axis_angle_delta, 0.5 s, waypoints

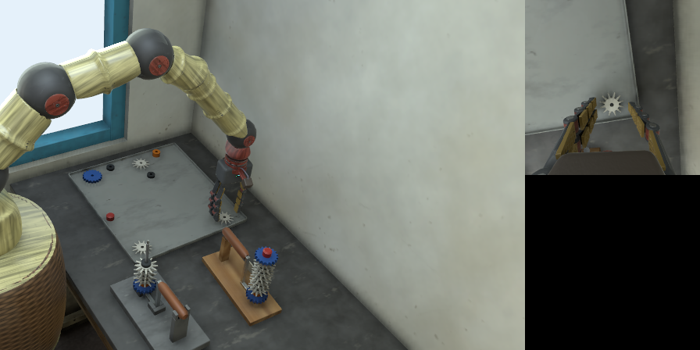R 708 6 43, -1 0 -100, 100 -8 -1, 65. Base. Camera -174 -1085 1295, 53 58 -62, 81 -56 17

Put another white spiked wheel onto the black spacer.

position: -0.1 0.0 -2.1; rotation: -0.05 -0.51 0.86 0.2
base: 0.0 0.0 0.0
